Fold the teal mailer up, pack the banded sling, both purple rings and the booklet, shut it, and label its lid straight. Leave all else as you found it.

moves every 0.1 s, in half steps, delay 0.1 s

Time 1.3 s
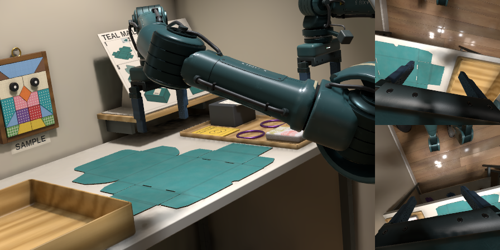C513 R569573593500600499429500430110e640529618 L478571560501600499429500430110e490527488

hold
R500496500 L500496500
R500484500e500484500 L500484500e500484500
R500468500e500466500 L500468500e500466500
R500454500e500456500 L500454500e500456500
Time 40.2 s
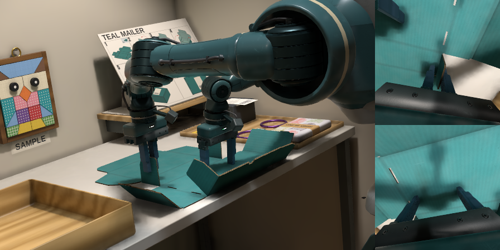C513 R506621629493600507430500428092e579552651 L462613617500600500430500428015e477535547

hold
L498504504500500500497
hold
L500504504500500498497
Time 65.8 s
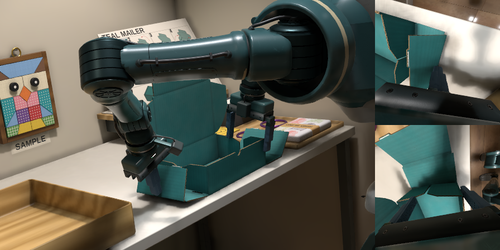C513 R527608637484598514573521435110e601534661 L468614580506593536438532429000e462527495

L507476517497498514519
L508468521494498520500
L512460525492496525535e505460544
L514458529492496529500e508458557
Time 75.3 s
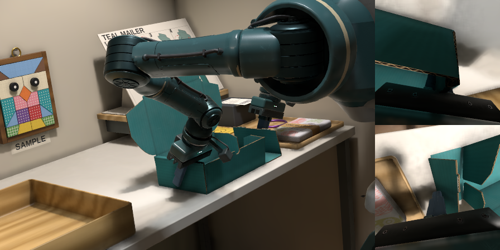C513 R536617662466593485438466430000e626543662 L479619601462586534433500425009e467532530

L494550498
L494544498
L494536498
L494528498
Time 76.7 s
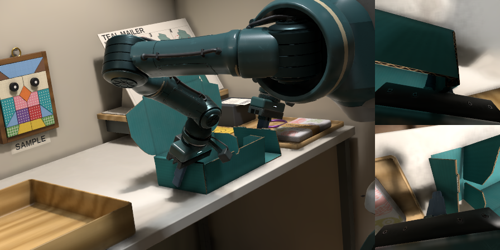C513 R536617662467593484438466430000e626542662 L479619601462586534433500425009e467531529

L494524500
L494528500
L494534498
L494538498
L494544498
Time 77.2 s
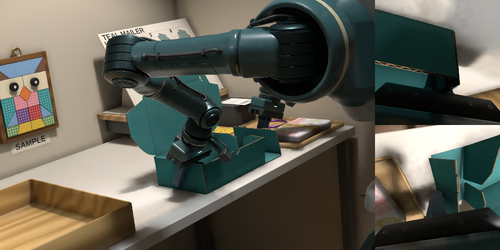C513 R536617662466593485438466430000e626542662 L479619601462586534433500425009e467531529

L494548498
L494552498
hold
hold
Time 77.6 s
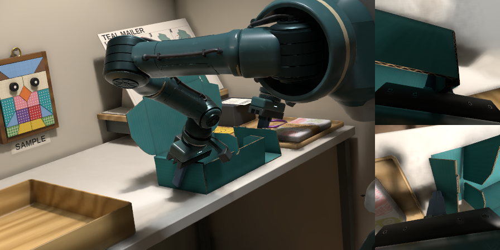C513 R536617662466593485438466430000e625543662 L479619601462586534433500426009e467532529

hold
hold
L494552500
hold
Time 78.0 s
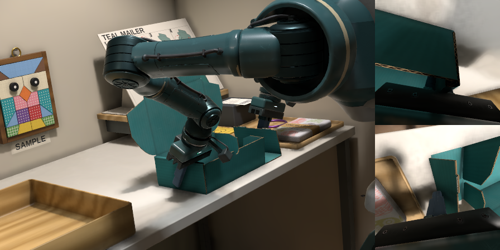C513 R536617662466593485438466430000e626543662 L479619601462586534433500425009e467532529

L494544500
L494536498
L494528498
L494520500e502508504
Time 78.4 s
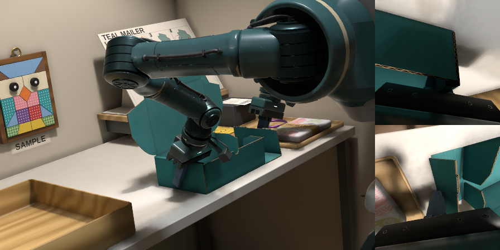C513 R536617662466593484438466430000e626543662 L479619601463586534433500426009e466532529

hold
L494518500
hold
hold
R494494502502502502500
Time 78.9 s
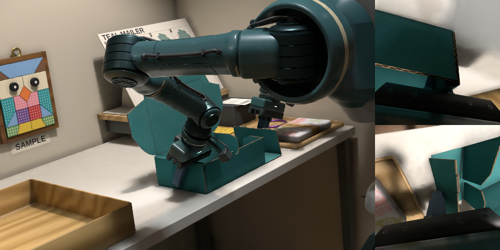C513 R536617662467593484438466430000e626543662 L479619601463587533433500426009e467531529

R492482503506504504500
R488472501508504505500
R488472497510504503500
R486474495512504501500
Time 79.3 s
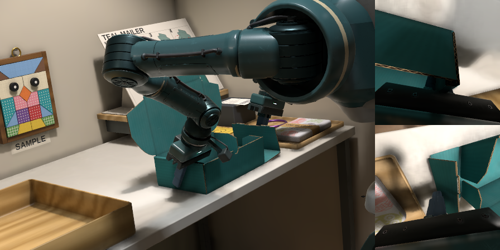C513 R535613662465593489437468429000e627541662 L479619601463587533434500425009e467531529

R486476495514504499519
R481468490520502496500
R477458486527502494535e471470506
R473456484530504496500e465470505
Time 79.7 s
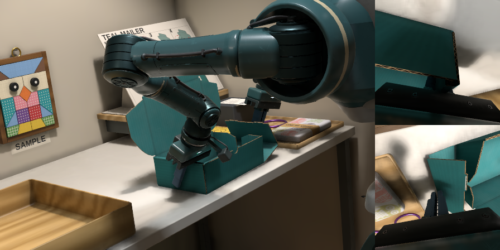C513 R533607661467594502435479427013e624537662 L479619601463587533434500425009e467531529

R471460484532504497534e458480503
R466466477530502498500e452486502
R462472473526502500532
R460484469520500504500
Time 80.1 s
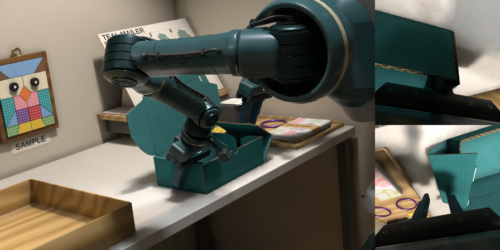C513 R527599656469592524433496426049e614533663 L479619601463587533434500425009e467531529

R457492464513500509516
R457506462511500511500
R460514467509500511500
R472528478506500506500
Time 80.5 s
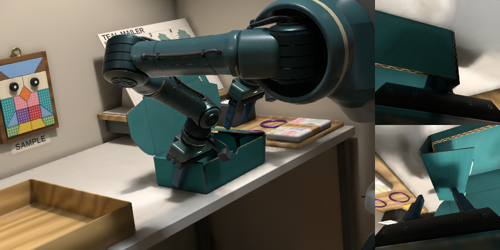C513 R519598649463587534433501426070e605535662 L479619601463587533434500425009e467531529

R485536489
R492542495e488516497
R494542498498500500460e490512497
R494532496500500500460
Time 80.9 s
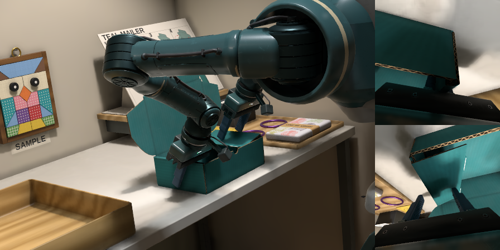C513 R516604646462585535433500426070e601539661 L479619601463587533434500425009e467531530

R494522496500500500460
R498518498500500498460
R502518504500500498460
R504518506500500500490
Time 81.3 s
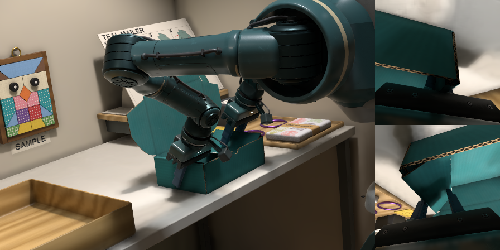C513 R515608646462585536433501426037e600541661 L479619601463587533434500425009e467531530

R502520504498498500490
R502522500498498500490
R505518508500500500469
R505520508
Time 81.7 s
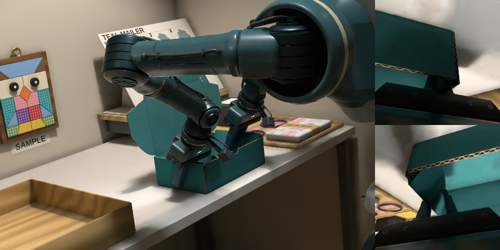C513 R517611647461585535433500426022e602542661 L479619601463587533434500425009e467531530

R506524506498500498500
R504522504
R502520502
hold
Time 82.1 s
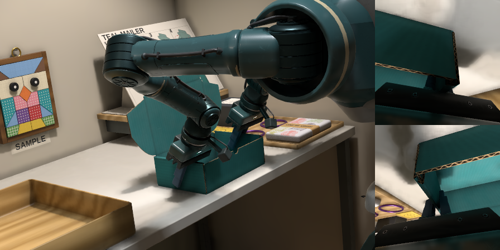C513 R518612648461585535433500426010e604542661 L479619601463587533434500425009e467531530

hold
hold
hold
hold
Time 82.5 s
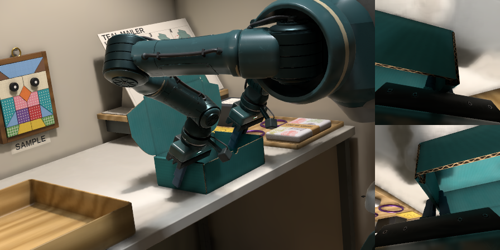C513 R518612648461585535433500426009e604542661 L479619601463587533434500425009e467531530

hold
hold
hold
hold
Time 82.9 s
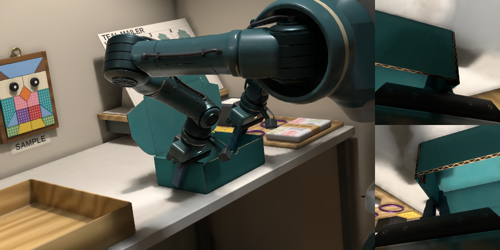C513 R518612648461585536433500426008e603542661 L479619601463587533434500425009e467531530

hold
hold
R498526500
R498536500 L496520500
